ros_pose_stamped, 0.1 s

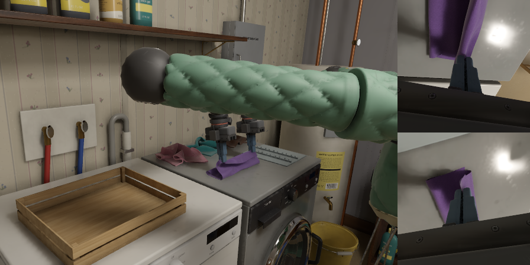R 661 -106 64, -19 0 -98, -98 1 19, 2. L 662 97 71, -19 0 -98, -98 1 19, 2. Base. Camera 36 944 449, 64 -72 -26, -74 -67 4
right_pose: {position: {x: 0.6610, y: -0.1060, z: 0.0645}, orientation: {x: 0.701, y: -0.707, z: -0.070, w: 0.069}}
right_gripper: {position: 0.0017}
left_pose: {position: {x: 0.6619, y: 0.0970, z: 0.0710}, orientation: {x: 0.701, y: -0.707, z: -0.068, w: 0.067}}
left_gripper: {position: 0.0015}
base: {forward: 0.0000, left: 0.0000, turn_left: 0.000}

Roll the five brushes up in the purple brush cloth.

right_pose: {position: {x: 0.6724, y: -0.1067, z: 0.0619}, orientation: {x: 0.700, y: -0.706, z: -0.077, w: 0.081}}
right_gripper: {position: 0.0000}
left_pose: {position: {x: 0.6755, y: 0.0970, z: 0.0675}, orientation: {x: 0.700, y: -0.706, z: -0.079, w: 0.076}}
left_gripper: {position: 0.0000}
